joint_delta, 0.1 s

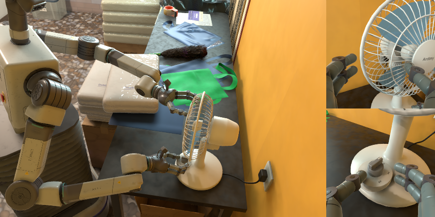R joints -32 18 43 118 -119 26 -123, 443 -564 52, 89 -23 -39, -19 -97 14, 46, tips 0 -32 145, 12 30 147, -12 31 147. L joints 85 -21 -87 49 -124 -6 -75, 540 -479 261, 31 -95 4, -95 -31 -2, 79, tips 0 49 146, 12 -48 147, -12 -48 147. Torso joints 189. Camera -55 -1037 991, 46 57 -68, 80 -60 4

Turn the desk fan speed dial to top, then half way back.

R501500500500499501501499t500500501i500500500m500500500 L500500500500500500500498t500497500i500502500m500502500
